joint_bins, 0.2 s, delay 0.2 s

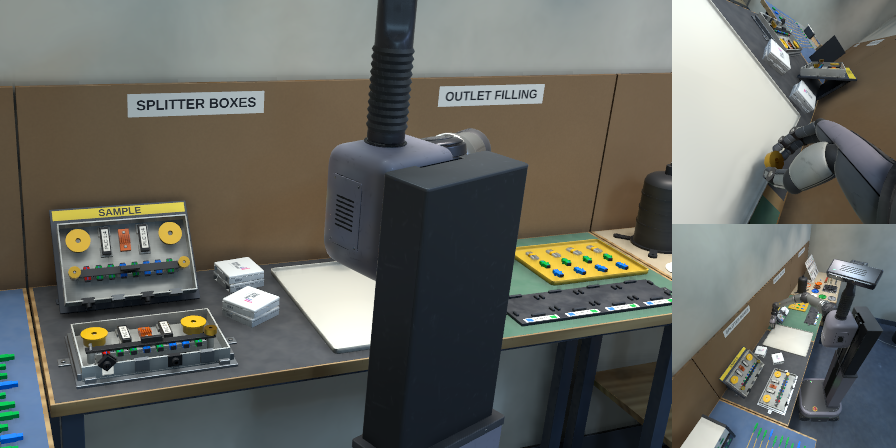R joints 76 66 75 59 141 62 81, 481 -377 63, 0 0 -100, 33 94 0, 19, tips 13 22 104, 20 54 105, 5 53 105, -8 34 55. Torso joints 834. Base. Camera -912 991 857, 68 -64 -36, -66 -75 6

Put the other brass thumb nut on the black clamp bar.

137 132 120 170 106 104 165 11 128 129 128 128 127 127 128 127 128 128 128 127 128 128 128 128
